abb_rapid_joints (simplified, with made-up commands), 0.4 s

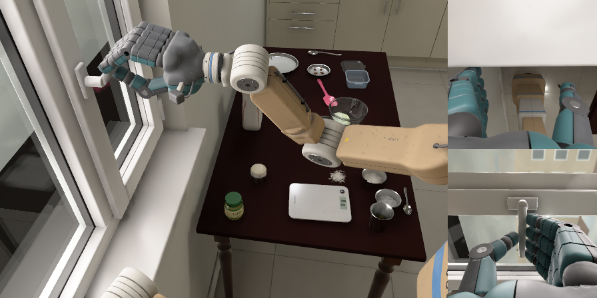R joints 50 37 105 18 -63 23, 757 -312 1518, 100 2 0, 0 -1 100, 11, tips 0 -19 180, 43 17 183, 14 17 183, -14 17 183, -43 17 183. L joints 56 -2 63 7 -115 108, 634 84 1064, 0 0 -100, 0 -100 0, 156, tips 0 97 180, 43 -93 183, 14 -93 183, -14 -93 183, -43 -93 183. Torso joints 660. Camera 390 362 1937, 18 -72 -67, -98 -19 -5
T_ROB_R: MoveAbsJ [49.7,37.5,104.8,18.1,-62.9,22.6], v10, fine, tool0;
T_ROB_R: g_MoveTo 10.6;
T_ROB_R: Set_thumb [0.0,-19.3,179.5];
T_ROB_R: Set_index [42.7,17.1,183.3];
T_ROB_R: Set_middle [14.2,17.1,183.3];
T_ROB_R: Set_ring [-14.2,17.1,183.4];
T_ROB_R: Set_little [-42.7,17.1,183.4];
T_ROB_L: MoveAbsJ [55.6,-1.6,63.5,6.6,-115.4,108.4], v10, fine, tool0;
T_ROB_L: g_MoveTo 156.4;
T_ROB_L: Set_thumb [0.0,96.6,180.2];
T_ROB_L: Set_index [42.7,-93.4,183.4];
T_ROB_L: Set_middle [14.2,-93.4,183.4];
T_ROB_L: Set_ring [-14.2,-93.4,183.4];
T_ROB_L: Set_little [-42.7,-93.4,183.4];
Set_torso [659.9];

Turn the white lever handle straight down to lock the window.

T_ROB_R: MoveAbsJ [49.3,37.1,104.6,18.0,-62.7,27.1], v10, fine, tool0;
T_ROB_R: g_MoveTo 0.0;
T_ROB_R: Set_thumb [0.0,-0.9,171.8];
T_ROB_R: Set_index [42.7,8.5,180.3];
T_ROB_R: Set_middle [14.2,8.5,180.3];
T_ROB_R: Set_ring [-14.2,7.9,180.5];
T_ROB_R: Set_little [-42.7,7.9,180.5];
T_ROB_L: MoveAbsJ [55.6,-1.6,63.4,6.6,-115.3,108.4], v10, fine, tool0;
